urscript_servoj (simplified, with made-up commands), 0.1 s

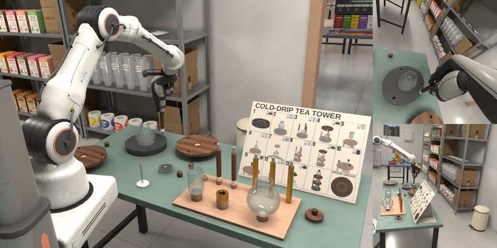R joints 16 37 84 31 50 -94, 751 -77 189, 1 1 -100, 82 58 1, 6, tips 22 52 176, 34 77 178, 9 81 178, -14 61 79, -31 60 72. Torso joints 474. Camera -640 -561 731, 89 24 -39, 23 -97 -5
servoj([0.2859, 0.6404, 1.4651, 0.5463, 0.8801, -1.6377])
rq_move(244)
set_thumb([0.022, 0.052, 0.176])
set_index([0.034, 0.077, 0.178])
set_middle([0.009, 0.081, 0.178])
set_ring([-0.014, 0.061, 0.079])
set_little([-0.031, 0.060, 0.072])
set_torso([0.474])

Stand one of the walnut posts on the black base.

servoj([0.2365, 0.7189, 1.3608, 0.5474, 0.8948, -1.6395])
rq_move(255)
set_thumb([0.021, 0.065, 0.172])
set_index([0.033, 0.070, 0.175])
set_middle([0.008, 0.073, 0.175])
set_little([-0.031, 0.059, 0.072])
